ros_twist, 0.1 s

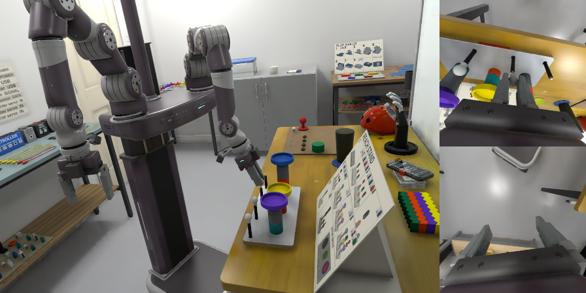R 174 -445 982, 0 -1 -100, 78 62 0, 94. L 411 28 845, 35 15 -93, -34 94 2, 20. Base. Camera 930 -759 1364, -61 70 -37, 78 61 -13

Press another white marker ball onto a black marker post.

right_twist: {linear: {x: 0.000, y: 0.000, z: 0.000}, angular: {x: 0.00, y: 0.00, z: 0.00}}
right_gripper: {position: 0.094}
left_twist: {linear: {x: 0.000, y: 0.000, z: -0.050}, angular: {x: 0.00, y: 0.00, z: 0.00}}
left_gripper: {position: 0.000}
cmd_vel: {linear: {x: 0.000, y: 0.000}, angular: {z: 0.00}}
